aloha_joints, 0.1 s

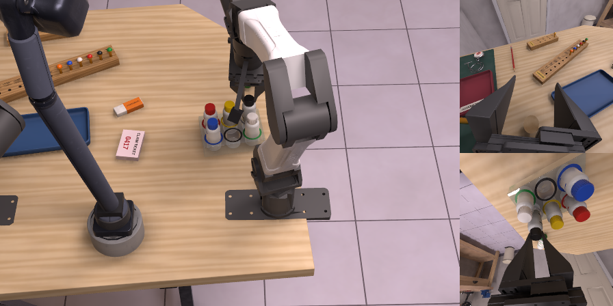R joints 15 -25 131 55 97 19, 255 -252 90, 34 -3 -94, 8 100 0, 19. L joints -66 -43 164 41 26 95, 266 337 119, 87 -25 -42, -37 -90 -23, 75. Camera -780 -229 1201, 63 1 -78, -1 -100 -2
[-1.143, -0.752, 2.863, 0.715, 0.461, 1.661, 1.00, 0.267, -0.428, 2.278, 0.968, 1.685, 0.333, 0.26]

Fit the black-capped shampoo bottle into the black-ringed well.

[-1.143, -0.752, 2.863, 0.715, 0.461, 1.661, 1.00, 0.267, -0.429, 2.179, 1.064, 1.685, 0.332, 0.19]
